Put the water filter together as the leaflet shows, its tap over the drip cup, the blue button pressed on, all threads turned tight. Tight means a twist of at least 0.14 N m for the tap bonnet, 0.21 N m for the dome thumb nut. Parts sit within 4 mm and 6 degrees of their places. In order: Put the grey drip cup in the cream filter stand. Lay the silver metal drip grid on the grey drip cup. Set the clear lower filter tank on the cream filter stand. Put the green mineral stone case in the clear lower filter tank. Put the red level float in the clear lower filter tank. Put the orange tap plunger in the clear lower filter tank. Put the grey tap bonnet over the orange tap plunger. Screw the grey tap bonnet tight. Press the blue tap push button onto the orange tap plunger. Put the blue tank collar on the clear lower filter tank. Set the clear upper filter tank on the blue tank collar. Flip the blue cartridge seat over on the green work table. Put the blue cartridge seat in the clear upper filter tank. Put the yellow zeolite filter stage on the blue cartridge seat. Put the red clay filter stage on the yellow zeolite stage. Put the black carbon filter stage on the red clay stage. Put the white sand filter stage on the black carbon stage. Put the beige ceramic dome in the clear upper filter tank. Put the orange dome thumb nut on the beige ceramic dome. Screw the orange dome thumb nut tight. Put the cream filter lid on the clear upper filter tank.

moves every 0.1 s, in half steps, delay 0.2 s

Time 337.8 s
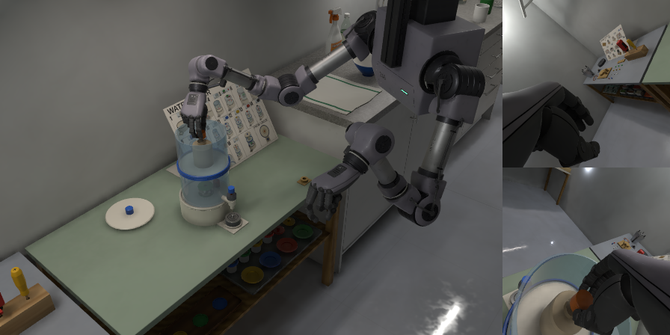C535 R446725630504600500473501404023t515527624i522565625m505564624r488543556l472540551e523702661 L534702489485593467591526533024t515473624i522433626m505434625r489460566l473462559e608728528

hold
R500500500t501514496i499492498m500495498
hold
R500500500500508500500
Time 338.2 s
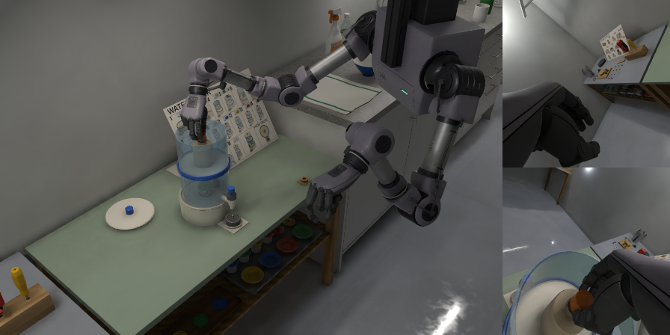C535 R446727630505600500473501404023t515527624i522565625m505564624r488543556l472540551e523702661 L534702489485593467591526533024t515473624i522433626m505434625r489460566l473462559e608728528

R499500502500546500500m500496499
R499500502503586499500
R502502501500608500500t502516496i499491498m500495498
R500502500500616500500t503518495i499490497m500493497
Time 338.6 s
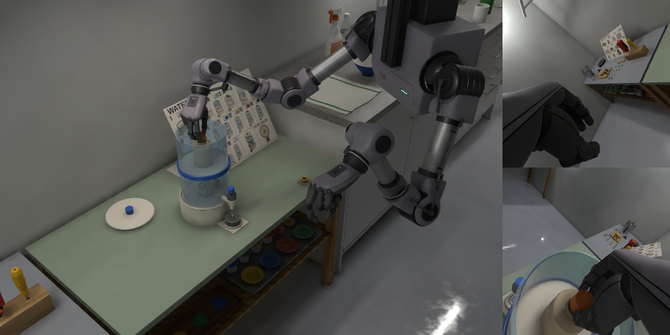C535 R446727630505600498453501412024t515526624i522565625m505564624r488543556l472540551e526705662 L534702489485593467591526533024t515473624i522433626m505434625r489460566l473462559e608728528

R500500500500616500500t504520494i499489497m500492497
R500500500503616499500t504521494
R502502501503618499500
R502502501503616499500
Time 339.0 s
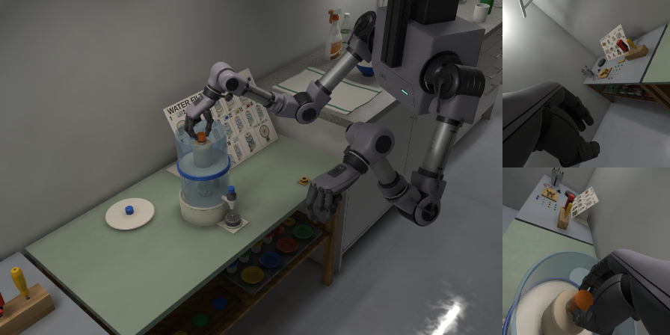C535 R446727630502600495404501473023t515527624i522565625m505564624r488543556l472540551e537716653 L534702489485593467591526533024t515473624i522433626m505434625r489460566l473462559e608728528

R503500499503614499500
R501500498503614499500
R501502498503618499500
R501500498503618499500
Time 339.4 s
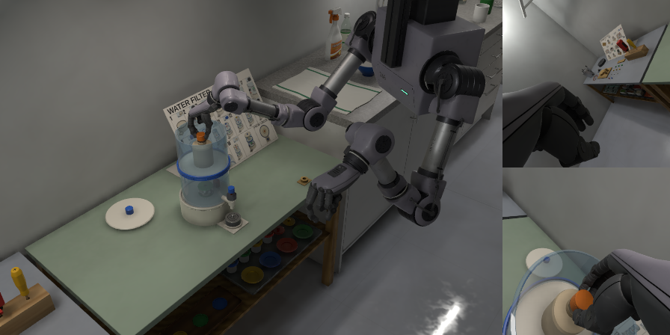C535 R446727630498600495414501552023t515527624i522565625m505564624r488543556l472540551e541714637 L534702489485593467591526533024t515473624i522433626m505434625r489460566l473462559e608728529

R501500498501616498500
R501500498501608498500
R502500501501570498500
hold
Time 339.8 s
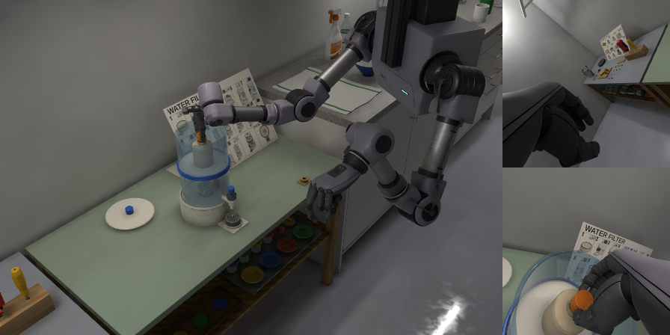C535 R446727630495600498480501598023t515527624i522565625m505564624r488543556l472540551e532700629 L534702489485593467591526533024t515473624i522433626m505434625r489460566l473462559e608728529

R502500501498506499500
Rt502514496i499492497m500496498
Rt502516495i499490497m500495498
Rt501511497i500494498m500497499
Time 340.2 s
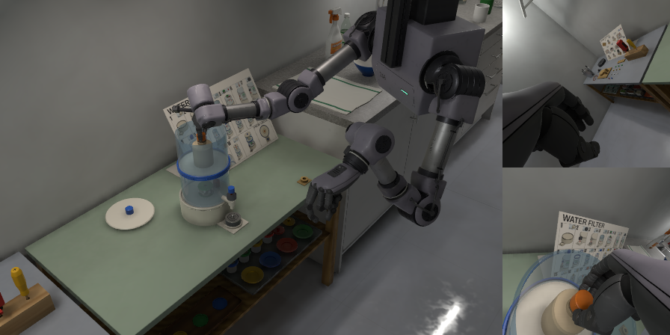C535 R446727630495600500502501600023t515527624i522565625m505564624r488543556l472540551e526691627 L534702489485593467591526533024t515473624i522433626m505434625r489460566l473462559e608728528

R500500500500498500500t500504499i500498500m500499500
R500500500500494500500t500500501i500500501m500500501
R500500500499486497500t501500500i500501500m500501500
R500500500499470497500t500500499
R500502500499434497500t500500499i500501499m500501499
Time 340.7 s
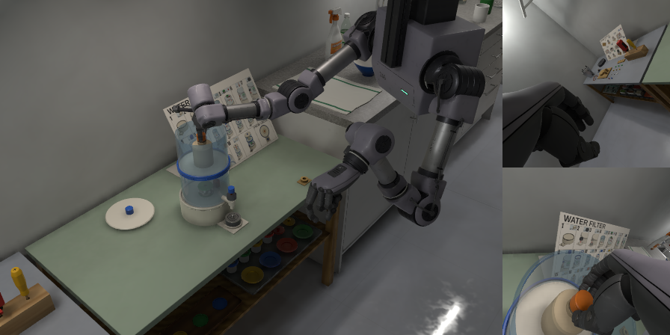C535 R446727630495600499499500600026t515525625i522566626m505565625r488543556l472540551e526691627 L534702489485593467591526533024t515473624i522433626m505434625r489460566l473462559e608728528

R501502498501400498500t499498500i500503500m500503500
R501500498504382497500t499496500i501506500m500506500r500499503l500499502
R501498498504378497500m500507501r500499505l500499504
R500498500503378499500t500499500i500502500m500504501r500499505l500499504
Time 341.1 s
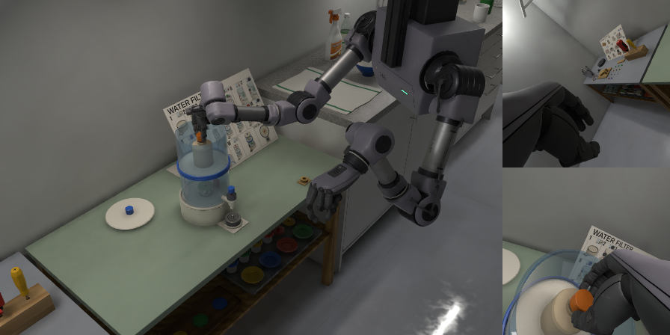C535 R446728630498600498449501586030t515523624i522569625m505567624r488543556l472540551e533702629 L534702489485593467591526533024t515473624i522433626m505434625r489460566l473462559e608728528

R499500502504380500500r500499506l500499505
R499500502502380501500m500499500r500499505l500499504
R497498501500378500500r500499504l500499503
R499498502500376500500l500499502
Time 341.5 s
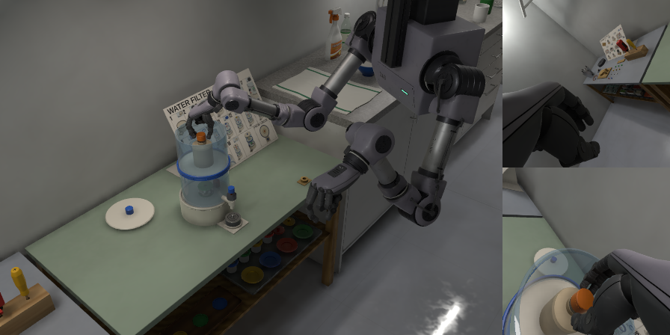C535 R446727630500600500402500518036t515521624i523572625m505573625r489541563l473538557e541714637 L534702489485593467591526533024t515473624i522433626m505434625r489460566l473462559e608728528

R499498502498378499500
R499500502498378499500r500500501l500500501
R499498502498376499500
R497498501497380496500
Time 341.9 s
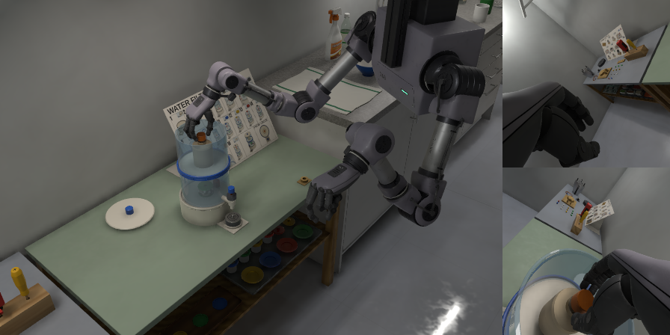C535 R446727630500600501423500436036t515522624i523572625m505572625r489540565l473537559e536715654 L534702489485593467591526533024t515473624i522433626m505434625r489460566l473462559e608728528

R497498501497384496500
R497496501497396496500
R499496502498416499500
R500500500500428500500
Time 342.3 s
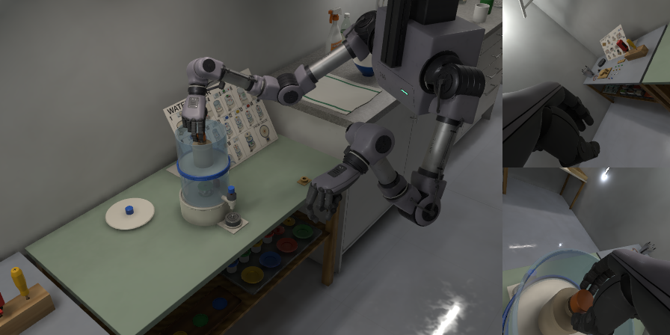C535 R446727630500600500496500400036t515522624i523572625m505572625r489540566l473537560e523701661 L534702489485593467591526533024t515473624i522433626m505434625r489460566l473462559e608728528

R503500499500446500500
R503498499500470500500
hold
hold
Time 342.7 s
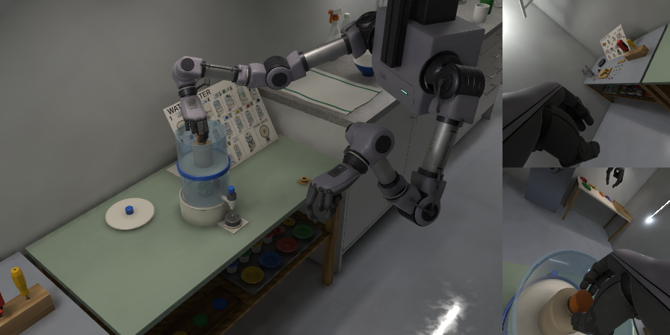C535 R446727630500600499540500408036t515522624i523572625m505572625r489540566l473537560e513682655 L534702489485593467591526533024t515473624i522433626m505434625r489460566l473462559e608728529

hold
R498500499500506500500t500503500i500496500m500497500
R500500500500510500500t500504500i500495500m500495500
R499500502500522500500t500504500i500495500
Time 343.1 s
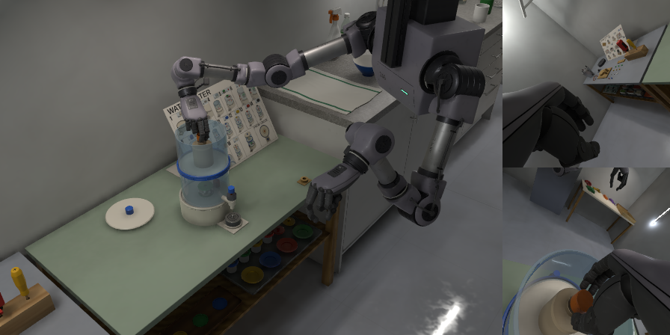C535 R446727630500600500541500409035t515522624i523572625m505572625r489540566l473537560e512680654 L534702489485593467591526533024t515473624i522433626m505434625r489460566l473462559e608728528

R499500502501536498500t500499500i500499500m500499500
R500502500500564500500t501515497i499492498m500494498r500500499l500500499
R500502500500586500500t503529490i499485495m500487494r500500497l500500497
R503502499500600500500t503533487i499482494m500485493
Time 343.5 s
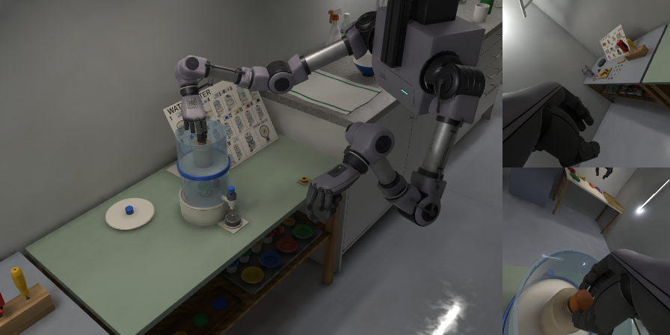C535 R445727630500600500521500402029t515524624i522568626m505568625r489540566l473538560e515687657 L534702489485593467591526533024t515473624i522433626m505434625r489460566l473462559e608728528

R501500498500610500500t504527490i499485495m500488495r500500497l500500497
R501498498499614502500t505524492i499486496m500489496r500500497l500500498
R501498498499610502500t505520494i499488497m500491497l500500498
R501498498500614500500t504515496i499491498m500494498r500500497l500500498
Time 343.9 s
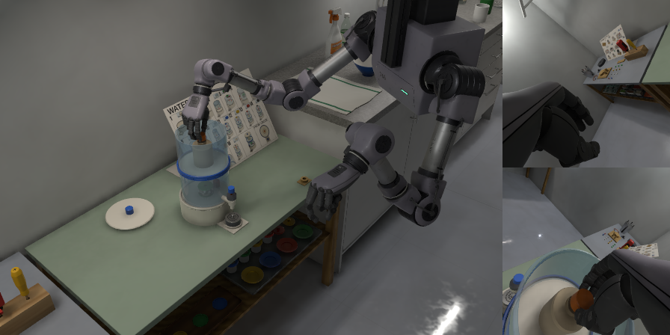C535 R446727630500600501452501412022t513529624i522566625m505565624r489540563l473538556e527707662 L534702489485593467591526533024t515473624i522433626m505434625r489460566l473462559e608728528

R499500497500612500500t503510498i499493499m500496499l500500498
R499500497502612501500t503507498i500495499m500497499r500501497l500501498
R499500497503612499500t503505499i500496499m500499500r500501497l500501498
R499500497503610499500t502504499i500497499r500501498
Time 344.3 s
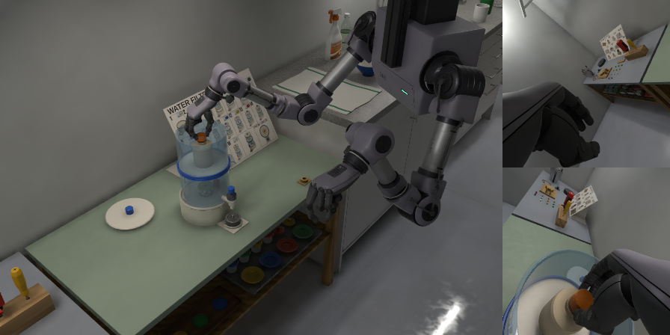C535 R446727630500600499404500474024t514527624i522567625m505565625r489540559l473538554e538716651 L534702489485593467591526533024t515473624i522433626m505434625r489460566l473462559e608728528

R497500496503612499500r500501500l500501500
R497500496503612499500t502507498i500496499
R497500496503612499500t502510498i500495499m500498499r500501500l500501500
R497500496503612499500t502513497i499494499m500496499l500501499
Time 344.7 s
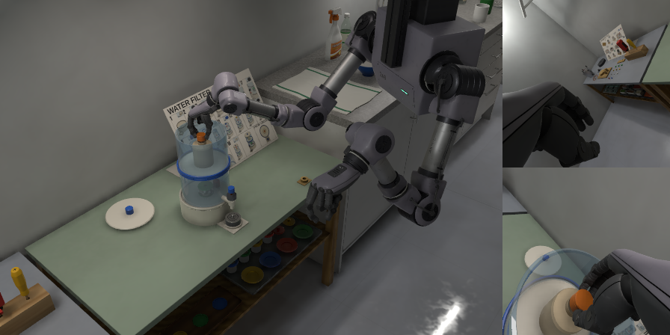C535 R446727630500600498413501550025t515526624i522567625m505565625r488542557l473539552e540713636 L534702489485593467591526533024t515473624i522433626m505434625r489460566l473462559e608728529

R496498498503610499500t503515496i499493498m500495498r500501499
R496498498503596499500l500501499
R498498499504576497500t503513497m500496498r500500499
R500498500502562496500t503512498m500496499l500500499
